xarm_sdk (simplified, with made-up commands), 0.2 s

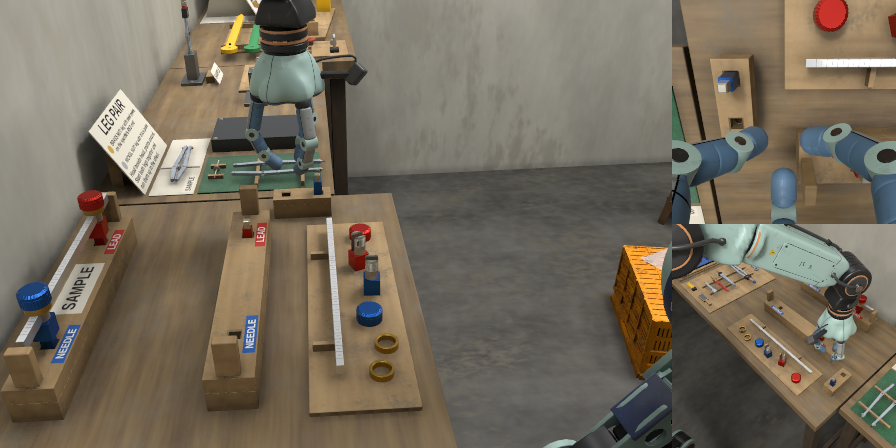R 478 -309 111, 1 0 -100, 68 74 1, 25, tips 0 -21 147, 18 11 146, -18 10 146. Camera 617 491 477, -21 -84 -50, -97 26 -3
arm.set_servo_cartesian([477.8, -309.2, 110.7, 179.6, 0.2, 137.5])
arm.set_gripper_position(152)
arm.move_thumb(0.0, -20.8, 146.9)
arm.move_index(18.2, 10.6, 146.4)
arm.move_middle(-17.7, 10.0, 146.3)

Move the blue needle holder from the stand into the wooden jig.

arm.set_servo_cartesian([441.9, -341.7, 103.7, 180.2, -0.1, 138.0])
arm.set_gripper_position(154)
arm.move_index(17.6, 10.1, 146.7)
arm.move_middle(-18.0, 10.1, 146.4)
